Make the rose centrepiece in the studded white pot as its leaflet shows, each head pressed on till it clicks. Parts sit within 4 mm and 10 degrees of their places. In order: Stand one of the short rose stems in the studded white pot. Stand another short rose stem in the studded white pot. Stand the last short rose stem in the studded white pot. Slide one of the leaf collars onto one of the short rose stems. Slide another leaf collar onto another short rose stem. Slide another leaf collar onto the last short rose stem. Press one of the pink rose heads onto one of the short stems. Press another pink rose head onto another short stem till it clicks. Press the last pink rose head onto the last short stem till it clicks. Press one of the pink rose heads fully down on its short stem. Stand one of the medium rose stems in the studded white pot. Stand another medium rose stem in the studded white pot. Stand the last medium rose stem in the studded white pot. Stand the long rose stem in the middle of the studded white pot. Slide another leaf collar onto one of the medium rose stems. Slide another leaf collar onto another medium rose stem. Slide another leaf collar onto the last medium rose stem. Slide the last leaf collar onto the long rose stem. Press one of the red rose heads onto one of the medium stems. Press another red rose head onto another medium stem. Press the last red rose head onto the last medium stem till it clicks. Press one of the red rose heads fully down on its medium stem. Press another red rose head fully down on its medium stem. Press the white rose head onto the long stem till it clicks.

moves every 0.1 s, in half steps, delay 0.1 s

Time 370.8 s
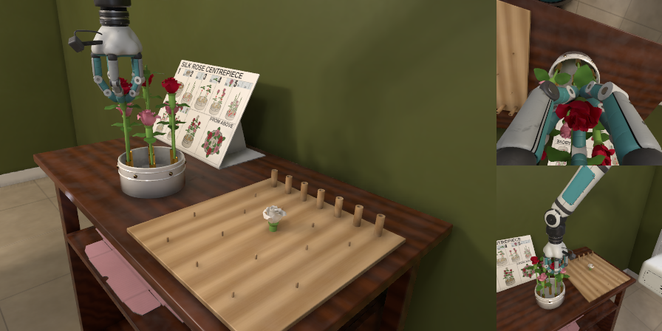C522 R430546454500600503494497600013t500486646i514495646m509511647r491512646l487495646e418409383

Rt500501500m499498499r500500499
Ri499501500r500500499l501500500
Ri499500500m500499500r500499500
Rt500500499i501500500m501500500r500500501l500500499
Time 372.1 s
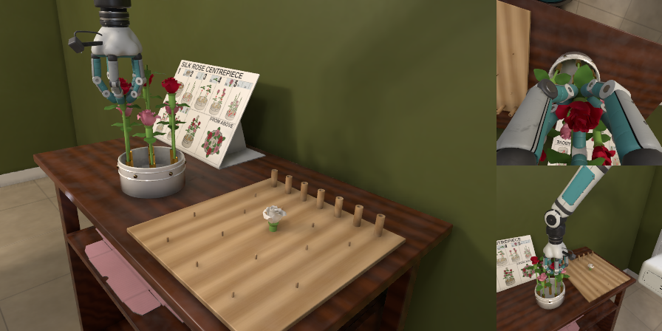C522 R430546454499600503494497600020t500483646i517494647m511514647r489515647l483494646e418409383

hold
R502498496501500498500t500498500i502499500m501501499r499501499l498499500
R499496497505500494500t500495500i505498500m503504500r497504500l495498501
R497496496511500490500t500491500i509497500m505507500r495507500l492497501
R494494493516500485500t500489500i511497500m506509500r494509500l490497500
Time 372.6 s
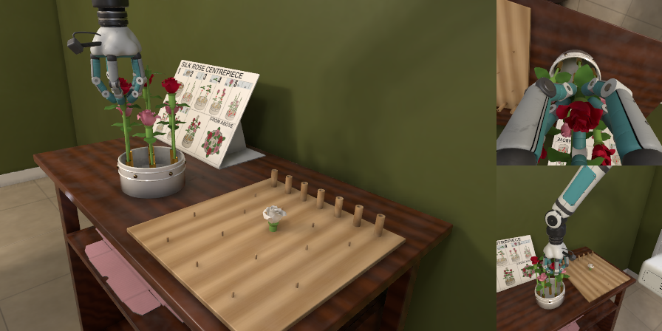C522 R430546454503600506494494600026t500479647i519493646m512517646r488517646l480493647e418408383

R493494490516500485500t500489500i511497500m507510500r493509500l489497500
R493496490512500488500t500489500i511497500m507510500r493510500l489497500
R493498490508500493500t500489500i511496500m507510500r493510500l488496500
R493496492505500494500t500489500i512496500m507510500r493510500l488496500
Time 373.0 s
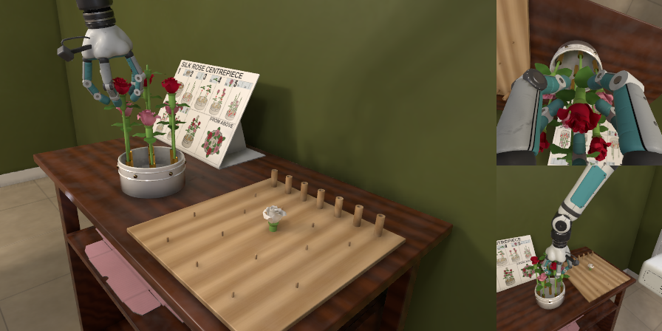C522 R429546453512598516493485599053t500465647i532490646m520528646r480527646l468490647e414405380

R493496490506500492500t500490500i511496500m506509500r493509500l489496500
R495496491
R496494494504500497500
R498488495503500499500
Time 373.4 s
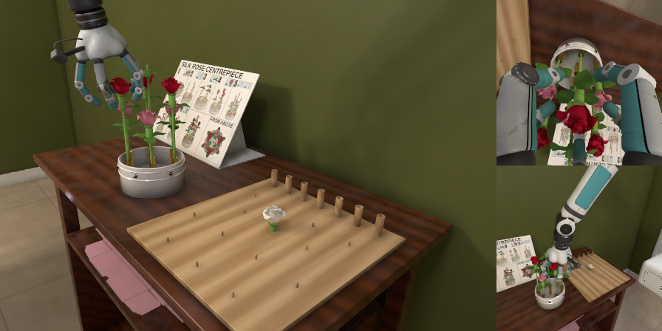C522 R428545452516597519492482598076t500454647i544486646m527537646r473537647l456486647e412403378

R498480495
R500468496
R502458496
R501452498
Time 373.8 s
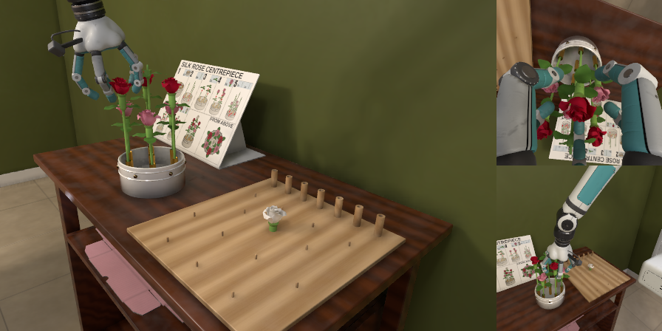C522 R428539452516597520492481598078t500453647i545485646m527538646r472538647l455485647e412400374

R501454498
R499462497
R499472497
R499486497
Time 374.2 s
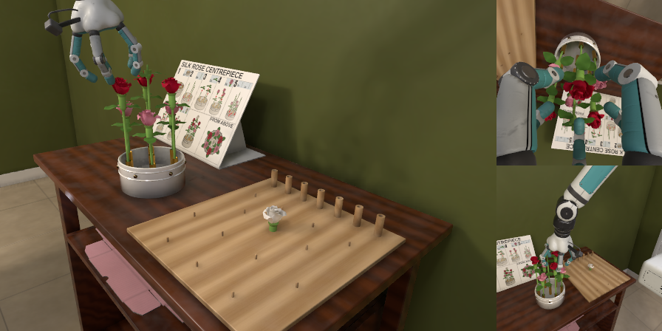C522 R428531452516597520492481598078t500453647i545485646m527538646r472538647l455485647e411397369

R501494498
hold
hold
R502490501501510503500
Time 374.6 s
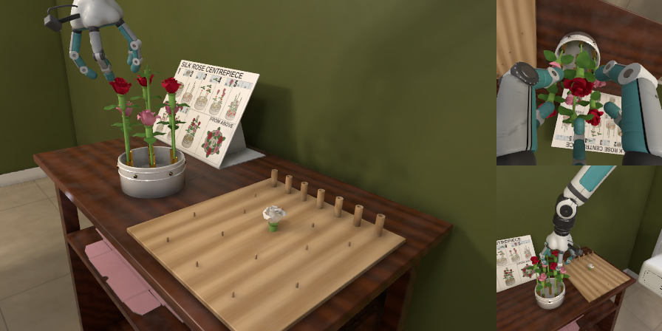C522 R428530452516597520492481598078t500453647i545485646m527538646r472538647l455485647e411396368

R501480507500520504500
R504478515500534509500
R506482520499548511500
R508486526499556511500
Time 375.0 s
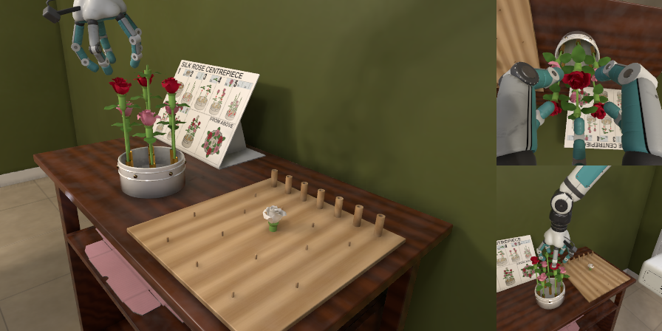C522 R428527455515597517513481597078t500453647i545485646m527538646r472538647l455485647e412396369

R508488530499560511500
R508492530499562511500
R507494528499564511500
R507494528500564509500
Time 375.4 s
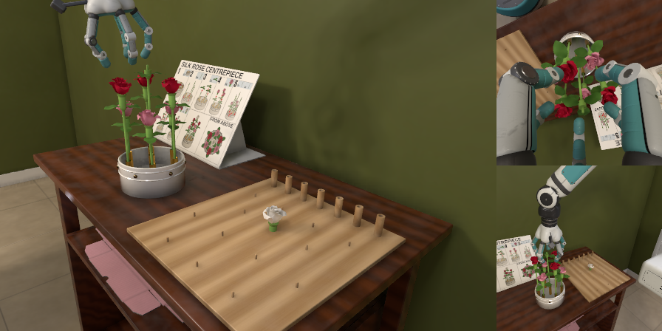C522 R430525462513599509557485581078t500453647i545485646m527538646r472538647l455485647e413400374

R509494528499564506500
R509494528497564505500
R507496528497564505500
R506496529496564503500
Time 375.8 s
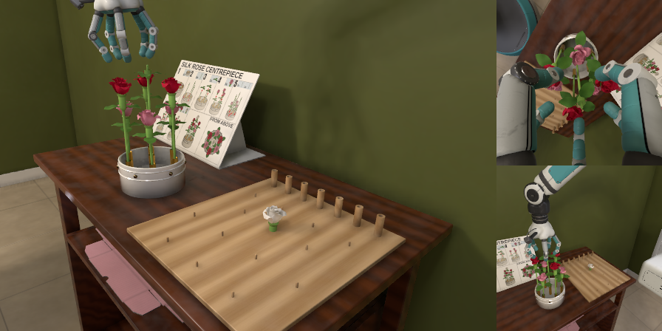C522 R432524468511599501590490543078t500453647i545485646m527538646r472538647l455485647e414406381

R508498530497564501500
R509498528497564501500
R507498528496564498500
R507500528495562496500
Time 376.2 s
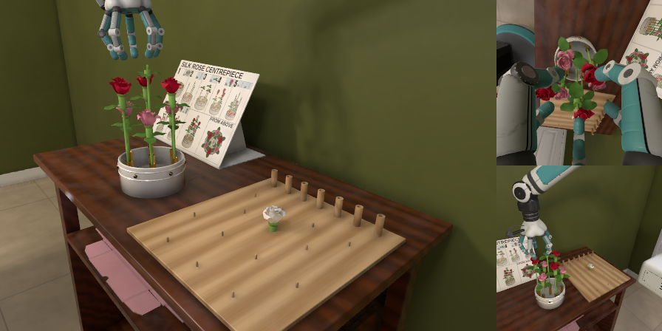C522 R433524475508599493600491495078t500453647i545485646m527538646r472538647l455485647e416414388

R507504528495562496500
R508506526495558496500
R507510523497552496500
R504518515497538496500
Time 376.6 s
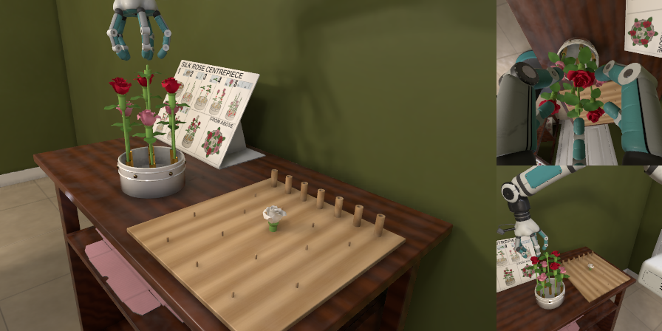C522 R435526482506599485584487448078t500453647i545485646m527538646r472538647l455485647e418427397

R503524508497524496500
R500532504
R501540503496502498500
R502542501495500497500
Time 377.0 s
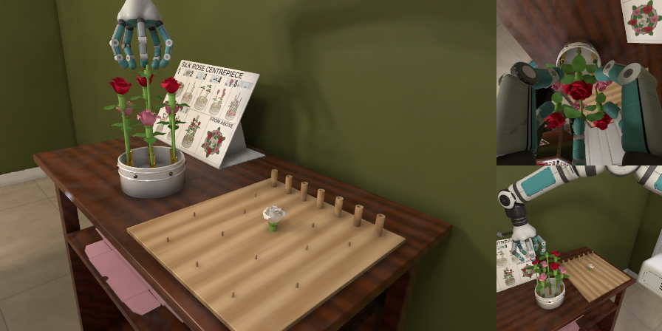C522 R435532484506598482578484439078t500453647i545485646m527538646r472538647l455485647e418433400

R500540500496500498500
R499538497498500499500
R500532496498500499500
R502528496
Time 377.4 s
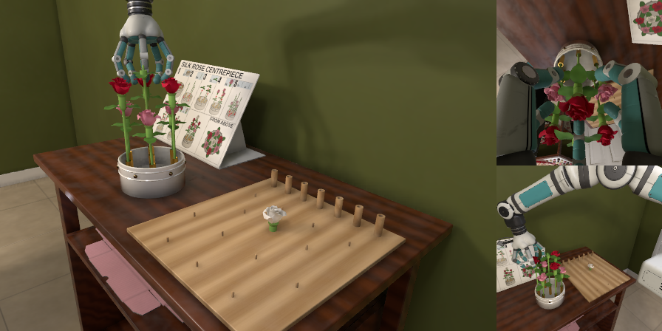C522 R436541485507597479578481440078t500453647i545485646m527538646r472538646l455485647e418441403

R501524498
R501512498
hold
R499496497
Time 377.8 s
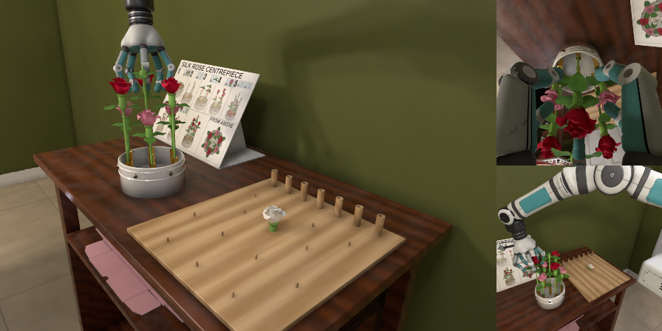C522 R436546485507597478578481440078t500453647i545485646m527538646r472538646l455485647e419445405

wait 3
R500498496t500504500i497501500m498497500r502498500l503501500
R501500494t500507500i494502500m496495500r504495500l507502500
Rt500510500i491503500m495492500r506492500l510503500
R501496494t500511500i489504500m494491500r507491500l511504500
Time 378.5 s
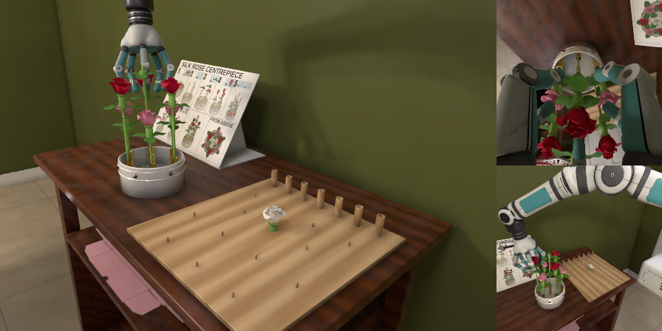C522 R436546485507597478578481440072t500457647i542486646m526536646r474536646l458486647e419445405

R501496494t500511500i489504500m493491500r507491500l511504500
R501498494t500511500i489504500m493491500r507491500l511504500
R502498492t500511500i489504500m493490500r507490500l511504500
R502498492498500499500t500511500i489504500m493490500r507490500l511504500
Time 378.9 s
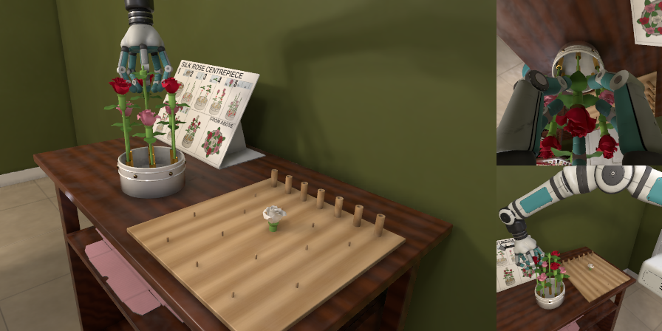C522 R436546484507597478578481440046t500471647i530490647m518526647r482526647l471490647e419444404

R500498491t500511500i489504500m493490500r507490500l512504500
R499498493t500511500i488503500m493490500r507490500l512504500
R501496494t500506499i494502499m497495499r503495499l506502499
R502496492t500504499i494502499m497495499r503495499l506502499
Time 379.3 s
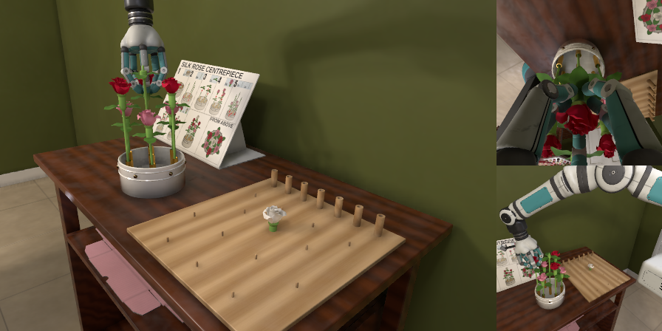C522 R436546483508597477577480440018t500484647i517495647m510514647r490515647l484495648e419443404

R502496492502500501500t500503498i496501498m497496497r503496497l505501497
R502496492t500506496i492502495m494493495r506492495l508503495
R499496493504500502500t500510494i488504492m492489492r508489492l512504492
R499498493507500503500t500509495r507490493l510504494
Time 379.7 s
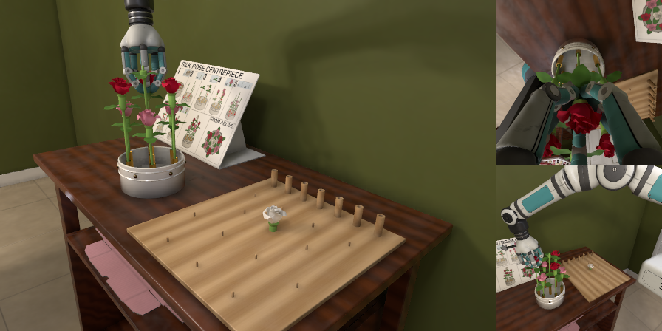C522 R436546482507597478578481440013t500487647i514495647m509512647r491512646l488496646e419442404

R499498493512500503500i489503494r507491494l510503495
R499498493512500503500
R499498493512500503500
R501500494514500504500
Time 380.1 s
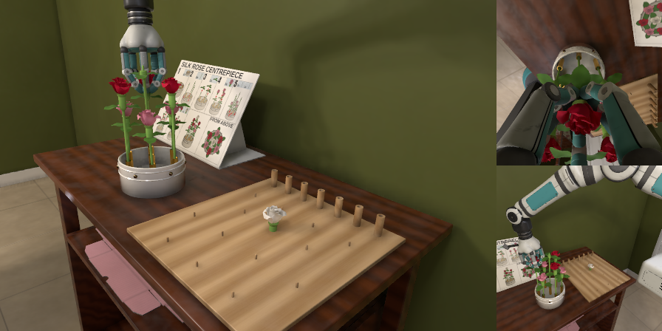C522 R436546481505599487578488439011t500487646i513495646m508511646r492511646l488496646e420434400

R501498494512500503500
R498498495510500502500
hold
Ri489504494m493491494r505493496l509502495
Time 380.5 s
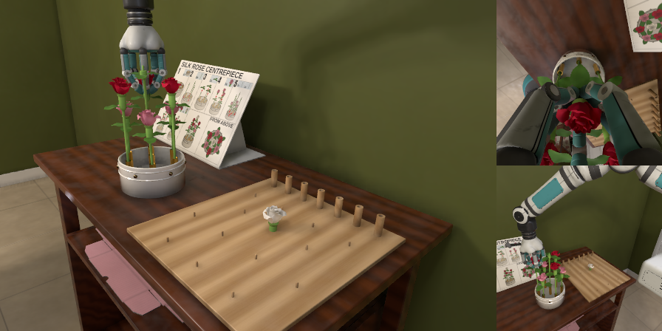C522 R436547481503600494578494438011t500487646i513495646m509511646r493511645l488496646e420430399

hold
R502498496
hold
hold
R500496496504500502500
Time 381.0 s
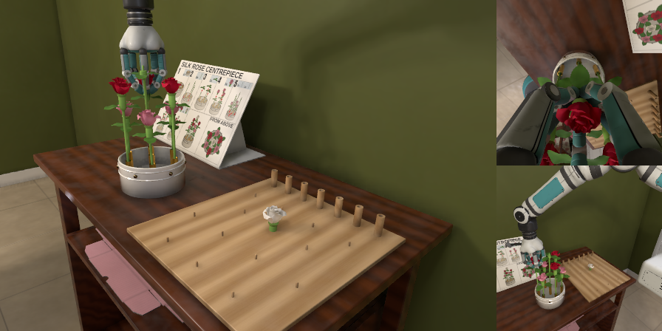C522 R436547481503600495578495438011t500487646i513495646m509511646r493511646l488496646e420430398

R500494496507500503500t500507496i491504494m494492495r504494496l507501496
R500494496508500502500i491504495r503495497
R501496494506500501500t500507497i492503495m495493496r503496497l506501497
Rr503496498
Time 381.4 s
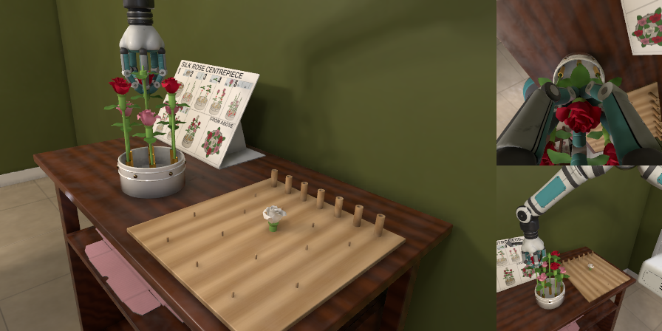C522 R436546481502600499578498438011t500487646i514495646m509511646r492510645l488496646e421427397

R501498498502500501500r503497498l505501497
Rt500506496m496494496
hold
Rt500506497i494502497m496494497r502498499l504500499
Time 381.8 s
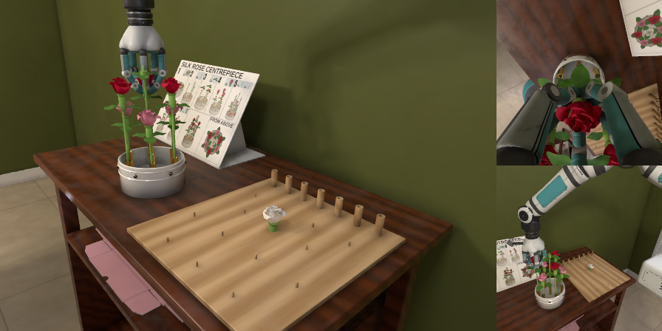C522 R436546481501600500578499438011t500487646i514495646m509511646r492511646l488496646e421427397

R500498496t500505498i495502497m497496498r501499500l503500499
R502500496t500504498i496502497m498497498r500500501l502500499
R501500498t500503498i497501498m498497498l501500499
Rm499497499
Rt500502499i498501499m499498499r500500499l501500500
hold
Rl501500500
Rt500501500i499500500m500499500r500500501
